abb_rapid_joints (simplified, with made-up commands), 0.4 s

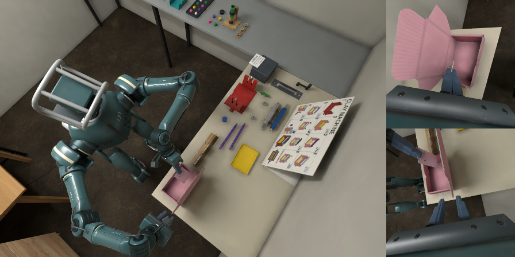R joints 101 27 -67 55 -74 104 -53, 571 -156 1052, -1 44 -90, 100 0 -1, 26. L joints 108 31 -87 111 -102 73 -12, 489 22 1001, 55 -29 -79, -82 2 -58, 0. Torso joints 266. Base. Camera 664 -12 1949, -24 24 -94, 81 58 -6
T_ROB_R: MoveAbsJ [100.6,27.0,-67.1,54.6,-74.4,104.5,-53.4], v10, fine, tool0;
T_ROB_R: g_MoveTo 26.4;
T_ROB_L: MoveAbsJ [108.5,31.3,-87.3,111.2,-102.0,73.2,-12.1], v10, fine, tool0;
T_ROB_L: g_MoveTo 0.0;
Set_torso [265.7];
Set_base [0.0,0.0,0.0];

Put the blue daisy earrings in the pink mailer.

T_ROB_L: MoveAbsJ [108.0,20.1,-90.9,113.9,-119.2,73.9,2.7], v200, fine, tool0;
T_ROB_L: g_MoveTo 0.5;
Set_base [-0.1,0.2,0.0];
